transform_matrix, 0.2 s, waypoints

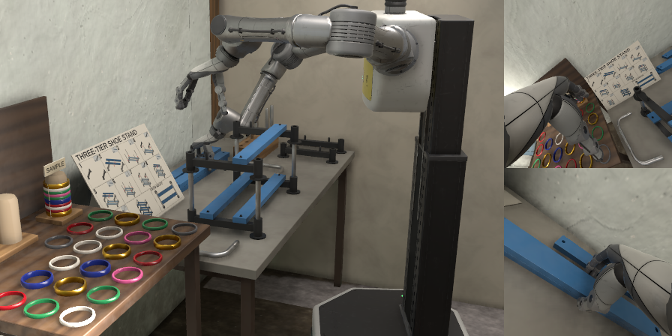R 711 -385 34, 0 0 -100, 95 -31 0, 49, tips 13 18 134, 25 83 135, 7 83 135, -11 44 71. L 595 321 434, 7 -2 -100, -97 25 -7, 104, tips 9 10 133, 25 -112 135, 6 -113 135, -11 -113 131. Base. Camera 355 2009 809, 6 -95 -31, -100 -7 0
right matrix: 0.310 0.951 0.001 0.711 0.951 -0.310 0.002 -0.385 0.003 0.000 -1.000 0.034; gripper: 0.049; thumb: 0.013 0.018 0.134; index: 0.025 0.083 0.135; middle: 0.007 0.083 0.135; ring: -0.011 0.044 0.071
left matrix: -0.248 -0.966 0.066 0.595 -0.969 0.248 -0.019 0.321 0.002 -0.069 -0.998 0.434; gripper: 0.104; thumb: 0.009 0.010 0.133; index: 0.025 -0.112 0.135; middle: 0.006 -0.113 0.135; ring: -0.011 -0.113 0.131
base: 0.000 0.000 0.000

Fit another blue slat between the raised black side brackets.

right matrix: 0.310 0.951 0.001 0.711 0.951 -0.310 0.002 -0.385 0.002 0.000 -1.000 0.034; gripper: 0.041; thumb: 0.014 0.022 0.134; index: 0.025 0.078 0.135; middle: 0.007 0.079 0.135
left matrix: -0.248 -0.966 0.066 0.595 -0.969 0.248 -0.018 0.321 0.001 -0.068 -0.998 0.434
